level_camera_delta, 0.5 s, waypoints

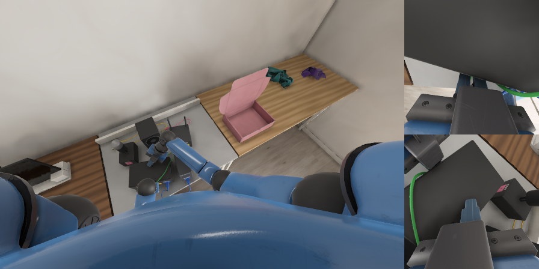R -292 736 232, -57 76 -30, -81 -47 36, 0. L -295 811 102, -29 95 8, 94 27 20, 10. Base. Camera 860, 0 87 49, 100 0 0

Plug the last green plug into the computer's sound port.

R500509496499500499500 L498501511501501500490 B500500500
